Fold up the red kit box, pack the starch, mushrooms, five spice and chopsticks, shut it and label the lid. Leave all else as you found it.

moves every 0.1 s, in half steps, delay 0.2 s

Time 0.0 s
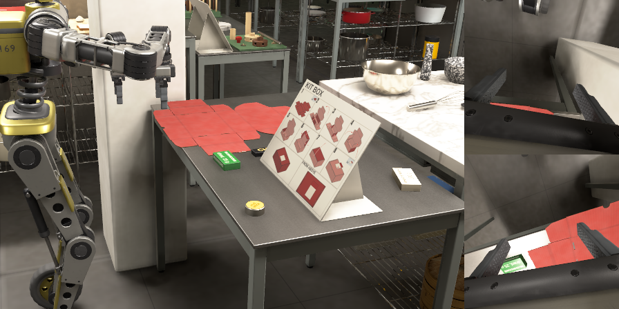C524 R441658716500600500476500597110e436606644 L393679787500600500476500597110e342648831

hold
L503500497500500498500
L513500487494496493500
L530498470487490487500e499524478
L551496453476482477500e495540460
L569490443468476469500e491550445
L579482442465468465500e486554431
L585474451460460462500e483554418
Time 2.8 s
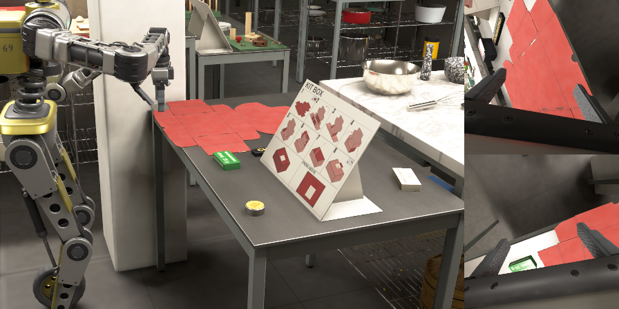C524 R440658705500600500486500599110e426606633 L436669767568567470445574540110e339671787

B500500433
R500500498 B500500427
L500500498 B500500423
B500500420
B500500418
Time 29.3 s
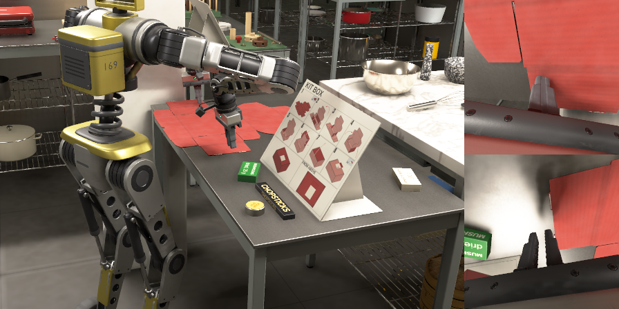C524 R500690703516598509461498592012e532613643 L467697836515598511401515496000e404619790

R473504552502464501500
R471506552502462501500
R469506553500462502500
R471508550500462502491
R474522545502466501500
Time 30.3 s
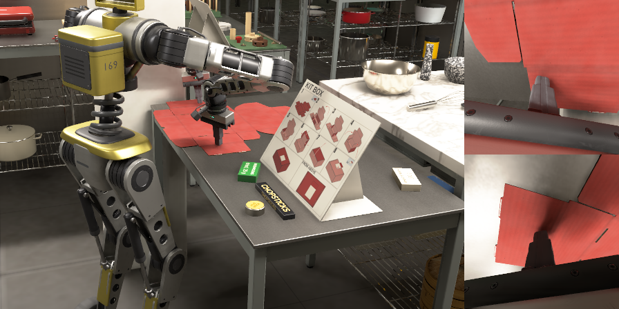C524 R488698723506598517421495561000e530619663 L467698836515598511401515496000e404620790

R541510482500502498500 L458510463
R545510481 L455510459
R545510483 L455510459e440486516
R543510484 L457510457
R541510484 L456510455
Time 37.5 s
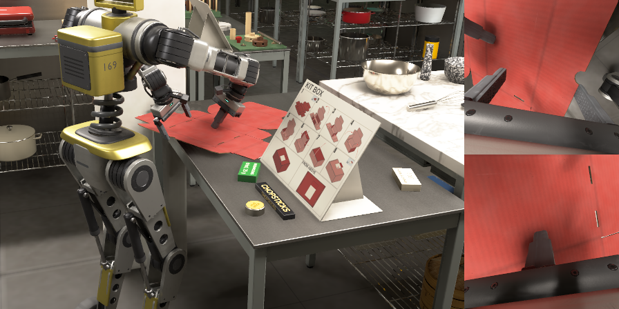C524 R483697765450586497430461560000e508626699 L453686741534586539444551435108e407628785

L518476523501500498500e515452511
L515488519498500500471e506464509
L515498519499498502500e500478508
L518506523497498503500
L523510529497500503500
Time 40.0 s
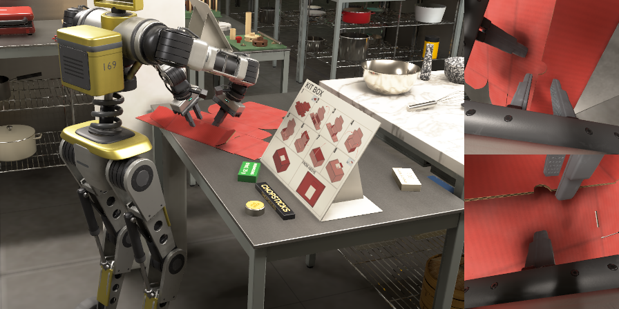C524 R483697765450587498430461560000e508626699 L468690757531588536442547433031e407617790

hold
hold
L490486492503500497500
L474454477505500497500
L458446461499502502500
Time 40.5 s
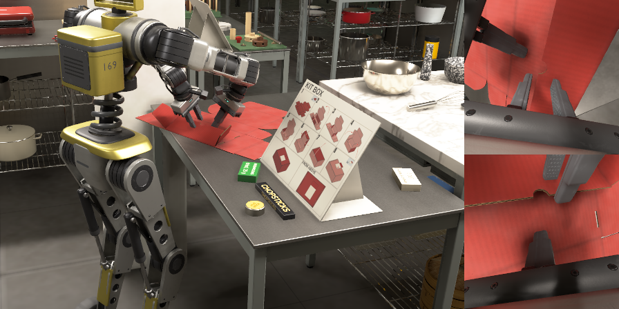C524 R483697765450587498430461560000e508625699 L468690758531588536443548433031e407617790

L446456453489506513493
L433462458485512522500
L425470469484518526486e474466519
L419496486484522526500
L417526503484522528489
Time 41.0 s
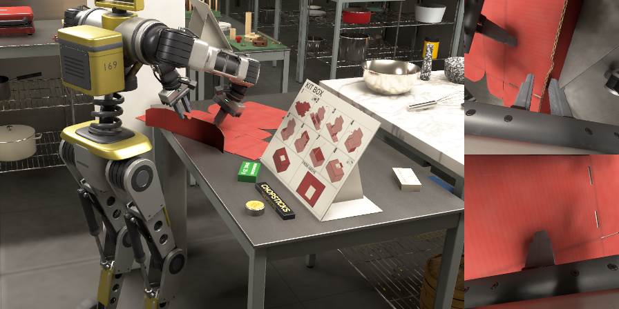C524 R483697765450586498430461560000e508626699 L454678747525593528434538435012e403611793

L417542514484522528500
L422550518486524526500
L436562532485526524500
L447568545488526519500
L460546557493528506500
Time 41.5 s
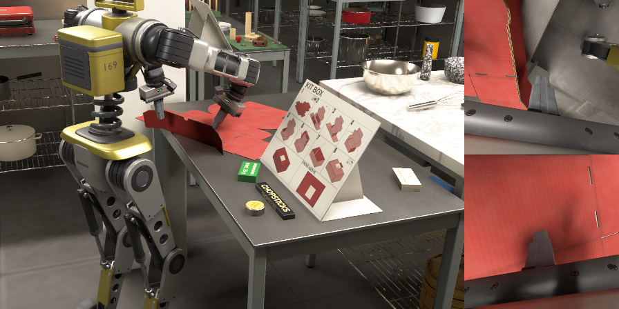C524 R483697765450587498430461560000e508626699 L433686749506599512416512448000e386610797

L474518562499532494500
L494502569501532487500
L513502571501532485500e449466500
L534502566496532491500e484468502
L552500553489532496500e515480503
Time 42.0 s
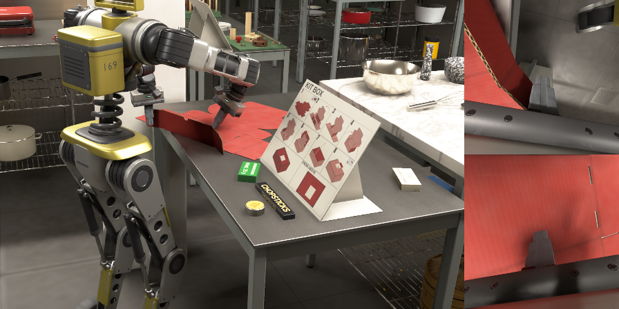C524 R483697765450587498430461560000e508626699 L426694765509599507405511472000e368605798

L564500534485532497500e532486505
L564500518483532498500e546492503
L565500497484530502500e558498503
L563500481485530506500
L553502463486530510500
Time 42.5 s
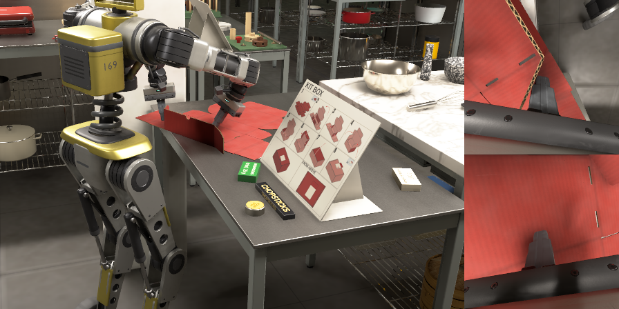C524 R483697765450587498430461560000e508626699 L442694774512599491401512502000e377602799

L541502449484530512500
L525502439484530512500
L510502440484528512500
L503502462
L500502492498506500500
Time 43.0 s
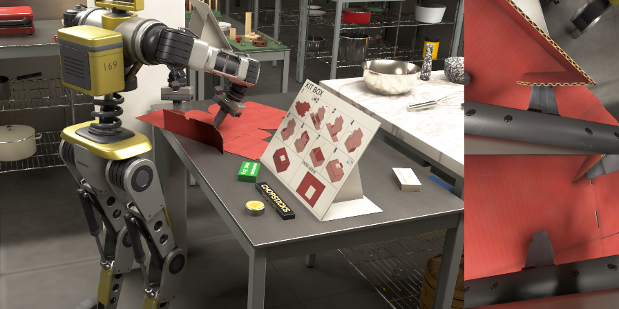C524 R483697765450587497430461560000e508625699 L451694760497597476404504528000e393605796

L497502531506508490500
L492502563514514480500
L476502572519518475500
L464502564519518477500
L478496565514520489500
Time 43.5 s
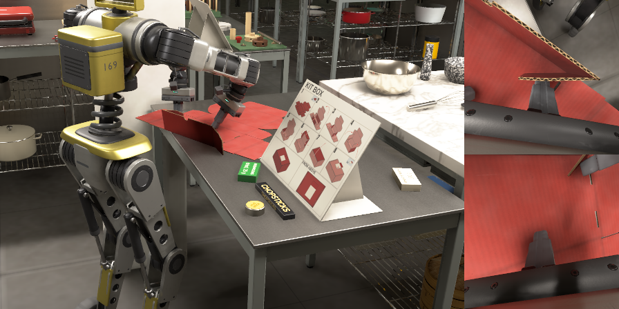C524 R483697765450586498430461560000e508626699 L449694767504598481408511537000e386604798

L504492571508524500540
L528490576506526507540e531486499
L542492572506528507540
L550500570507524504540
L556506571509516502540
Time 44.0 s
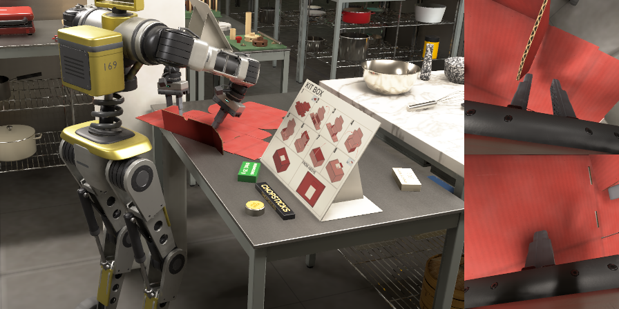C524 R483697765450587498430461560000e508626699 L449692785506599490418511557053e385601798

L561510576509508502530
L561512574509504502500
L538510547507500503500
L515504519
hold
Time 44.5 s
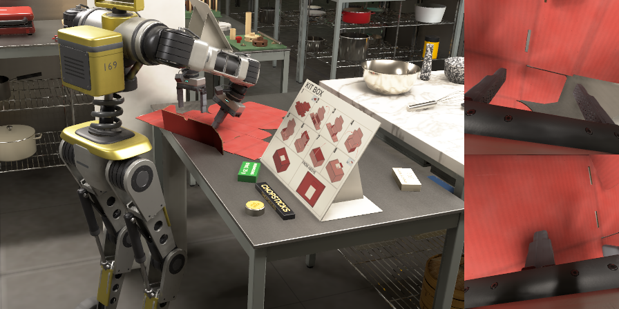C524 R483697765450586497430461560000e508626699 L464693803503600496425505566110e399606795

hold
hold
hold
L502504500
hold
hold
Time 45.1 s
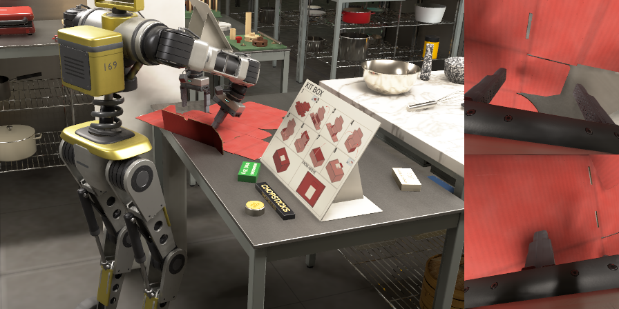C524 R483697765450587498430461560000e508626699 L464693804503600497424504565110e400606795

L500504502
hold
hold
L502514501
L502524500
L503528497
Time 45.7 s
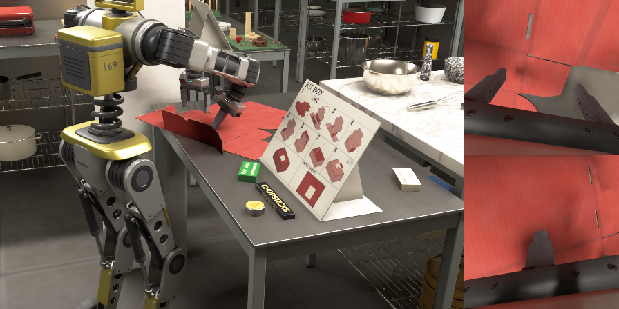C524 R483697765450587498430461560000e508626699 L464694804503600497424504565110e400606795

L506524499
L507516496
L511506493
L516506490
L519502485
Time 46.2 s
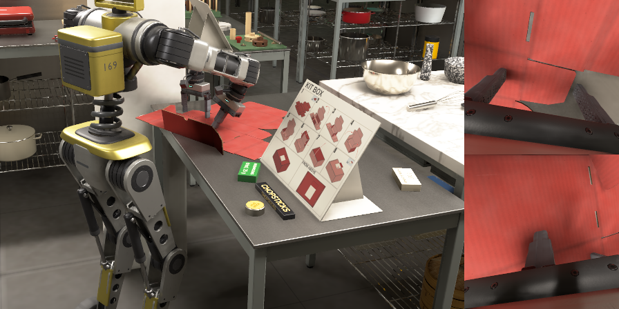C524 R483697765450587498430461560000e508626699 L465699803502600498424503565110e402609793

L514490489
L510476491
L514466490
L518464488
L519466485
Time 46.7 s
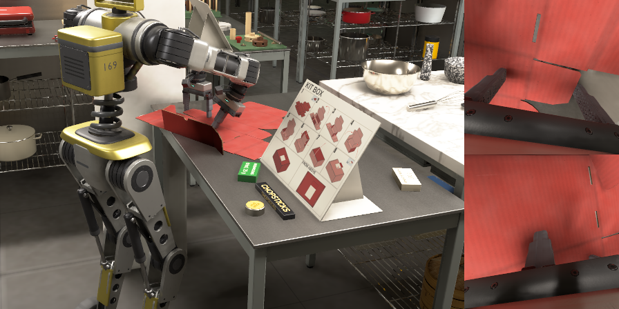C524 R483697765450587497430462560000e508626699 L467695802502600499424502565110e403607794

L516470488495502495500
L497476505488502484500e460484514
L476488522479500474500
L473520525475500471500
L488548511473500473500
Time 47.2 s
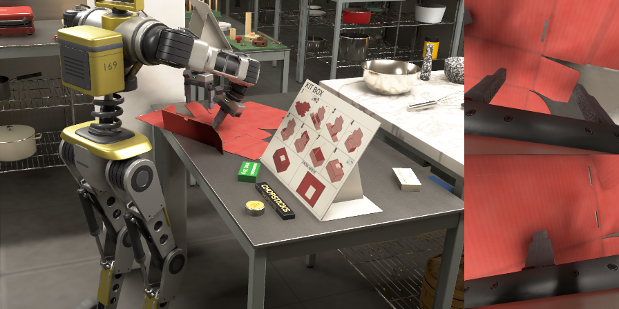C524 R483697765450586498430461560000e508625699 L467687801508599494425510565110e396603796

L507538496478500478500
L518508490485500481500
L518482490485500481500
L514470489481500480500
L515462486478500476500
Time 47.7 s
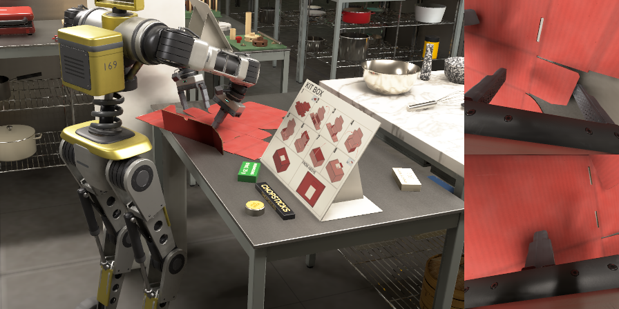C524 R483697765450587498430461560000e508625699 L466692802530592474431540560110e387612797

L515458486480500478460
L519460485489500486460
L524470482497500495460
L535490475503500503467
L540510470504500507500
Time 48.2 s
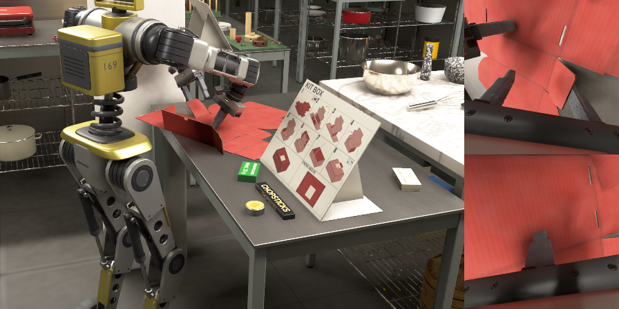C524 R483697765450587498430461560000e508625699 L470682799543582463438557554059e383612797

L527514477503500505500
hold
L500502502
L502502501500500500494
L502502501
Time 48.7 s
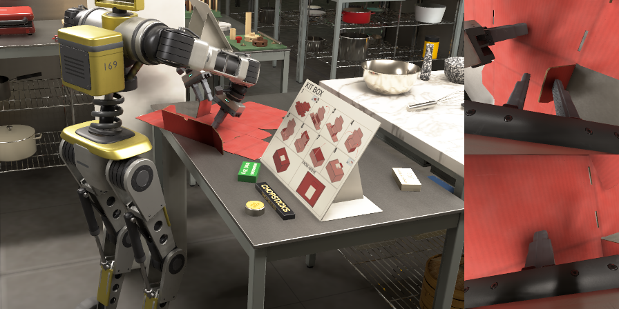C524 R483697765450587498430461560000e508625699 L476683794540585466436553555038e388612796

L506504499
L520518487500500502500
L535534473503500505500
L536550471506500509500
L528556479506500507500e548514485
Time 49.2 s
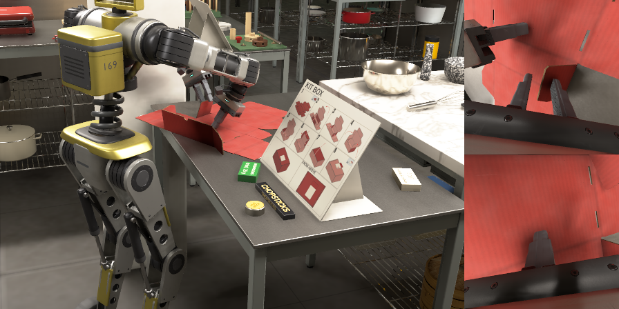C524 R483697765450587498430461560000e508625699 L479686791539586467435551556032e392613795

L514540490503500503500e526510490
R501520494 L500510500503500503500
R506490492 L479468517509500510500
R517458492497500497500 L460434532517500519494
R537448489501502485500 L449414529522500525500
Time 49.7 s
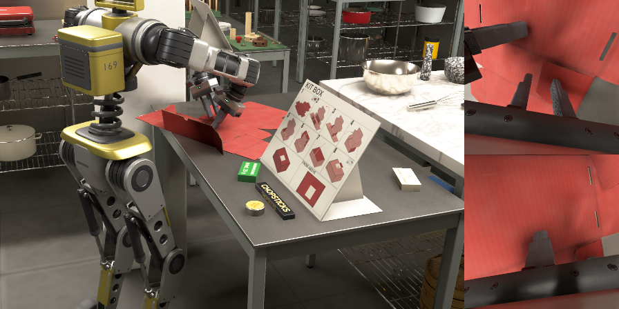C524 R483697765450587497430462560000e508625699 L482693788534589470433546558031e398613794

R552462486502504475540 L448422508523500529482
R565484480503506470540 L468454469521500528500
R573494479503506469540e533464474 L488492431518500523495
R574498474503504469540e529464477 L496536423514500517500
R574498474503504469540 L498568439511500512500
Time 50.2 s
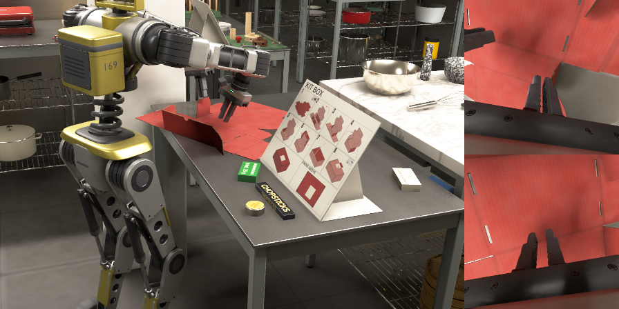C524 R495689761467594499426474562040e518615692 L472676788514598488426518564000e398596796

R575500476503506469540 L498592464506500509500
R575504478503506470530 L500600482e533552484
R574522482501504479500 L501582494e523542486
R569536486500500490500 L500554498
R543528490499500496500 L500526500
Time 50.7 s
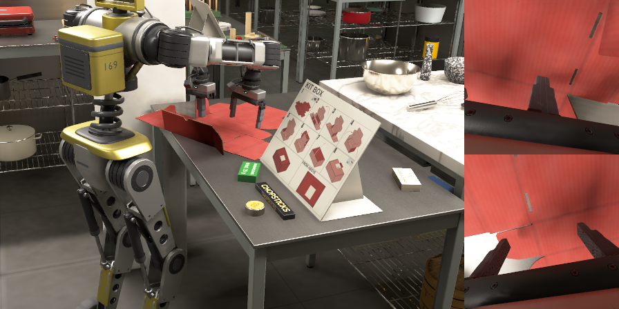C524 R517690755495600503425494565110e524610686 L471698776505600495424507565000e409605791

hold
R505504503 L498524500
hold
R500502502
R500504502
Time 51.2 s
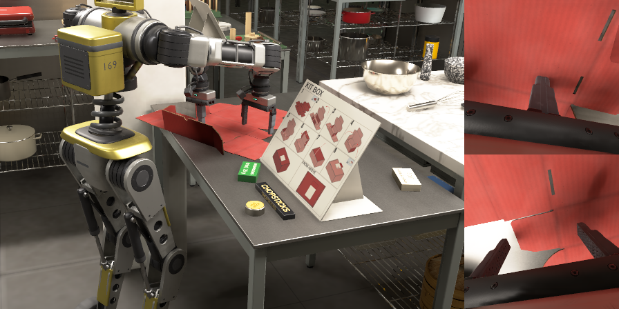C524 R522693753497600503425496565110e523611685 L472698776506600496424507565000e409605791

R502514501
R502524500
R499528502
R497524507
R494516510
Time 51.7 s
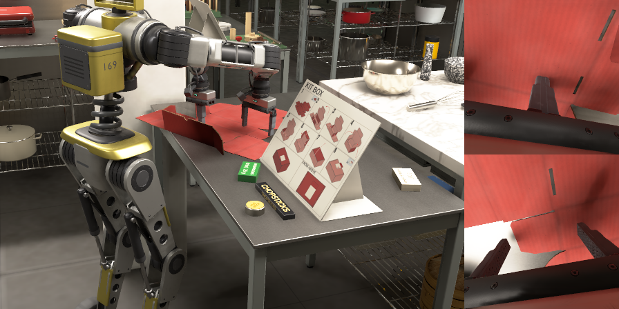C524 R522697753497600503425496566110e523614686 L472698776505600496424507565000e409605791

R492506510
R487502513
R489500513
R489488513
R489474513
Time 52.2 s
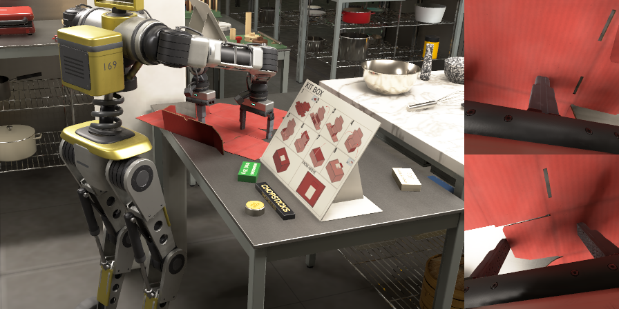C524 R521699754498600502425497566110e521615688 L472698776505600496424507565000e409605791

R485466514
R483464516
R480466519
R483470516505498505500
R504478499514498515500
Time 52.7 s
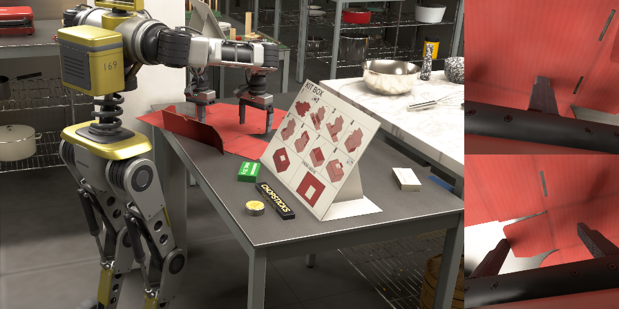C524 R520691756498600501425498566110e522610688 L472698776505600496424507565000e409605791

R526490479521500526500
R529522477523500529500
R513546493523500529500
R494538508520500524500
R487508515517500519500
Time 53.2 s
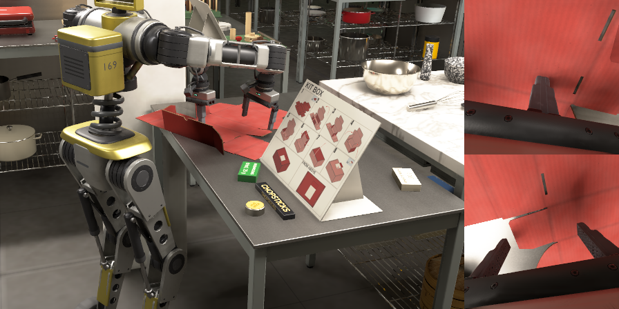C524 R522690753482597516426476563110e527615676 L472698776505600496424507565000e409605791

R485484516517500519500
R489470513517500521500
R485462514520500524500
R483458516518500524460
R485462516511500514460
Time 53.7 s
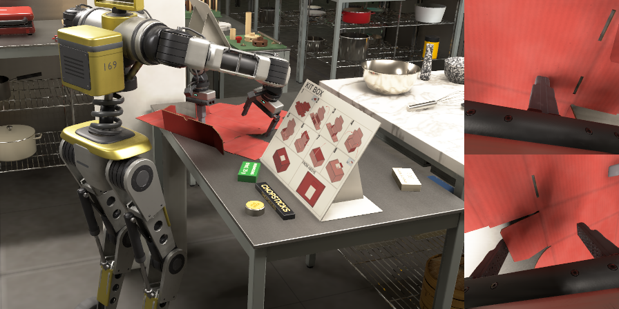C524 R519688755464588532433452557110e528619670 L472698776505600496424507565000e409605791

R480470521503500503460
R470492530497500497460
R463510535494500493468
R473512525
R492508510498500499500
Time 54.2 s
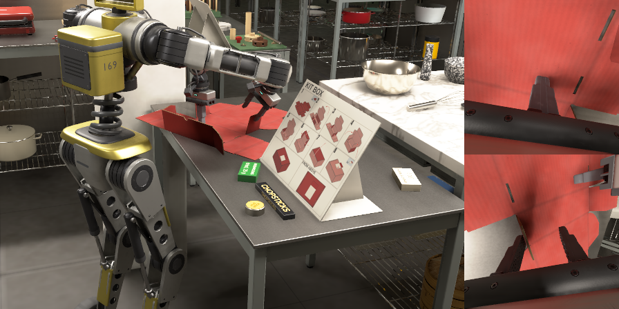C524 R512682762460584536436446555038e527618673 L472698776506600496424507565000e409605791

hold
R502504501498500500494
hold
R499504504
R484518518498500499500
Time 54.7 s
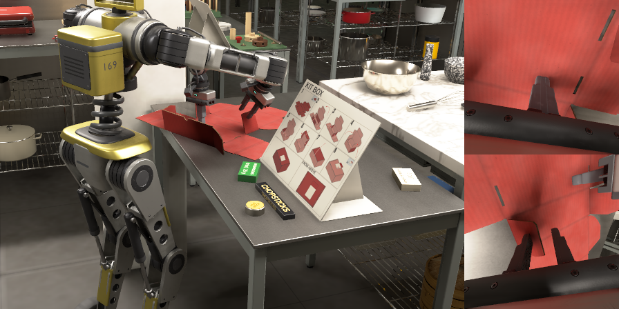C524 R511682763460585535436447556032e527618675 L472698776506600496424507565000e409605791

R468536530495500495500e481508541
R465552533494500493500e476510545
R475554526494500493500
R489538513
R500510502497500497500 L495518503499500502523
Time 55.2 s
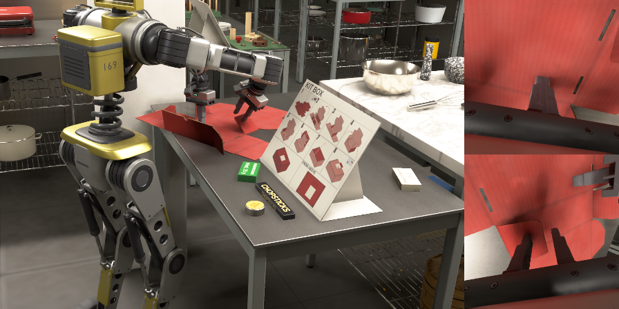C524 R505690768464588532434452557032e522620683 L472698776506600496424507565000e409605791

R520470487492500492500 L478490513497502507500
R536438471486500483494 L456464531497502513532
R533424459480500476500 L447456552492500516500
R522426454478500476505 L447472562487500524500
R518444463474498484500 L477492557480500527500
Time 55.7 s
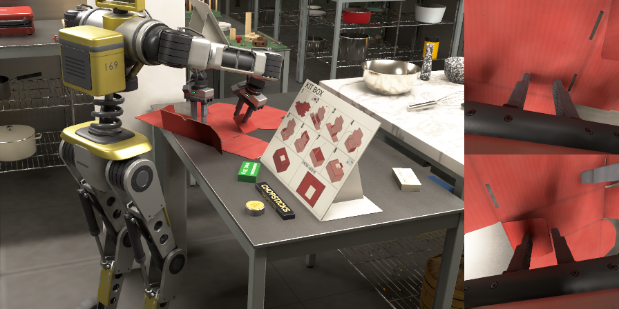C524 R509685765472593524430463561026e525611682 L466694780499600494425504566044e404602794

R516462474471498492511 L511500545475500524492
R511478485473498500500 L528500532479500517500
R508488490479498505500 L529500526486500511500
R507492494483498506500 L526500525492500508500
R507494496484498504500 L526502525494500508500
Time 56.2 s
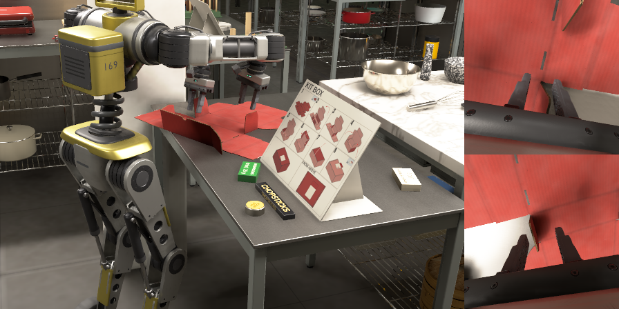C524 R513673757481598502426484566044e524603686 L465691793480595476424500565036e414609788

R507492496479496505511 L521502518495500505464
R513488493471496509500 L510502508
R515484492469498509511
R513486493469498507500
R511486493473496506500
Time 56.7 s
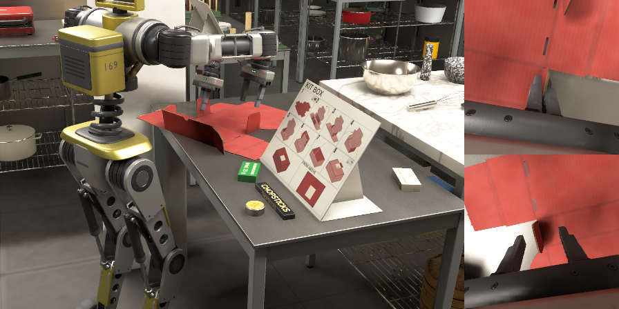C524 R516670756474594479425494566066e516604698 L470691797476593471425500566002e425615779

R505492495484498504500
R501498498494500501500
hold
hold
L500498502509500494500
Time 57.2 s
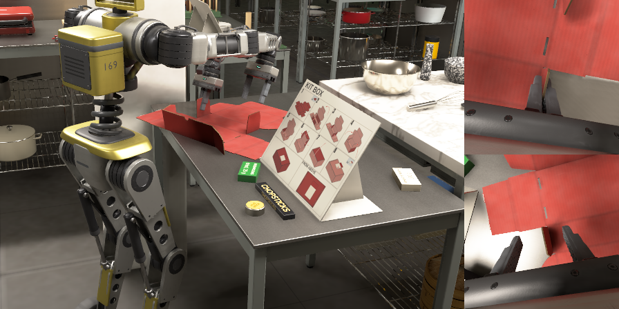C524 R517668755471590467425500566066e507606707 L469691797475593472424500565002e425615779

L500496502517500486500
L496496501522500480500
L495494497524500478500
L495494495527500477500
L494494493527500477500e453454528
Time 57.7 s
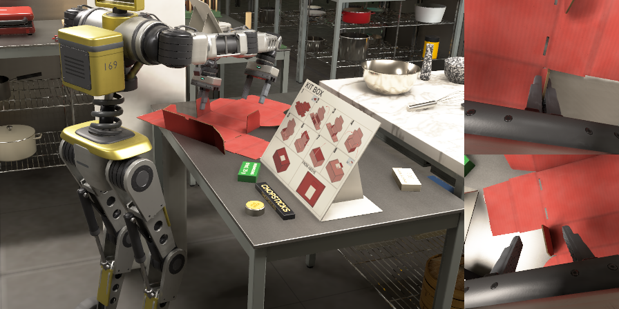C524 R517668755471590467424500566066e507606707 L469690797485597483424500565002e412606789

L494496491527502475500e458452520
L491496490527502475500e462460515
L491498490527500477500e466472512
L491500490527500477500e466492512
L492500492527500477500e466506512
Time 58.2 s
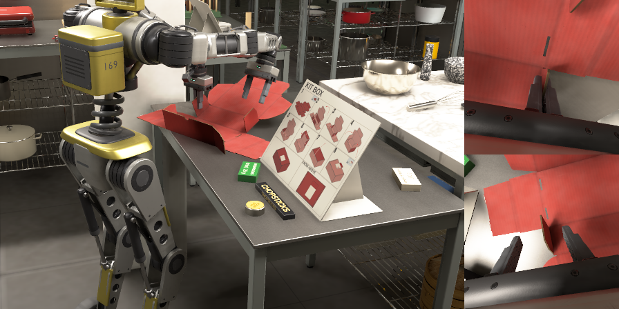C524 R517668755471590467425500566066e506606707 L467689795506600508425500566002e402596795

L492500492527500475500e466514512
R495518495 L492502492527500475500e467522508
R489548486 L494500491529500477500e473526506
R478576476500500500490 L496500493522500480500e484518504
R470594470 L500500498512500489500e492508502
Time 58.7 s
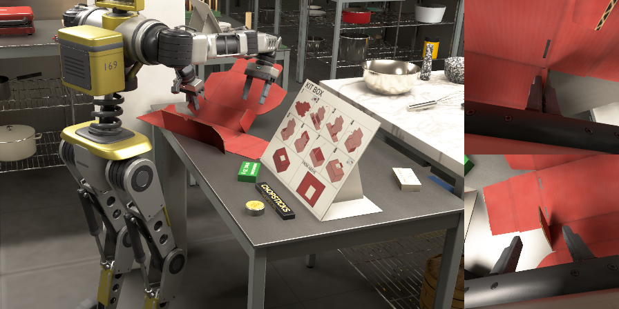C524 R516670754471590467424500566066e508608705 L465689792527591531425500566002e393600797

R467588473500500500474
R467570483
R475544491 L500502502
R487520499
R498504500
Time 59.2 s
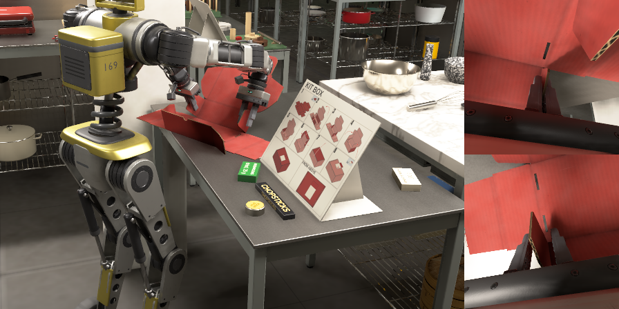C524 R508692748471590467424500565030e511617700 L464689791532587537425500566002e393601797

R500500500
R500500500500500500470
R500500500
hold
hold
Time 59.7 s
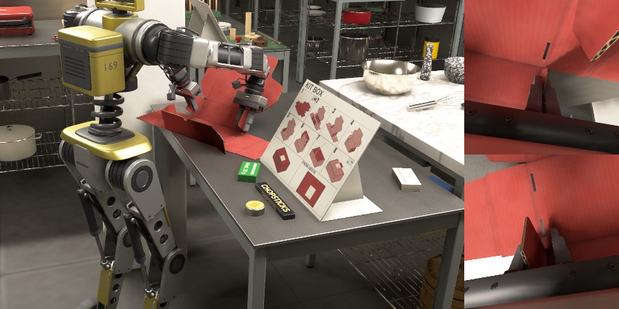C524 R508692748471590467424500566003e511617700 L464689791532587537424500566002e393601797

L500500502502500500538
hold
hold
hold
hold
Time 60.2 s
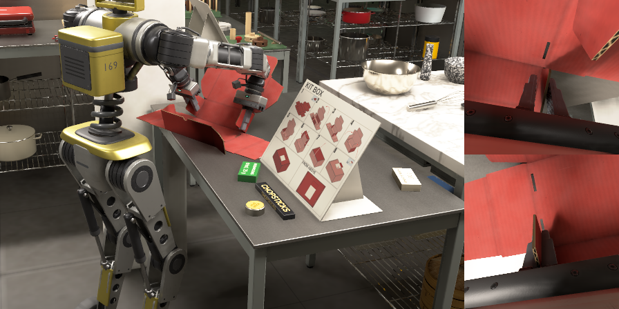C524 R507692748471590466425500566002e511617700 L464689792532587538424500566040e393601797

hold
L492482492
L479450480
R500502500507500494500 L463428482497500497500
R500506498517500484500 L448430498491500496500
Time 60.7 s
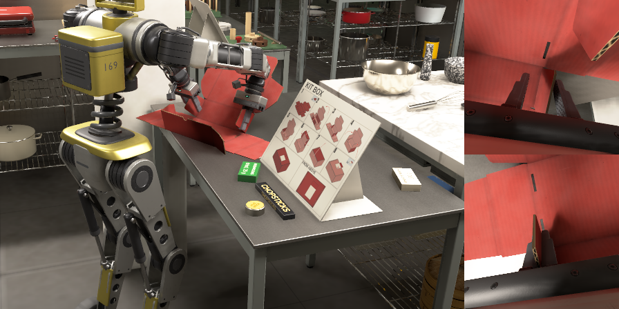C524 R507692748471589466424500566002e511617700 L463686790532587538425500566040e390598798

R499508496525500478500 L436440515485500495460
R497508495529500475500e546468452 L430448527482500492500e371480492
R497508495527500475500 L430454535482500492500e366498482
R497508497527500477500 L429456539482496492500
R497510497527498477500 L430456541480490492500
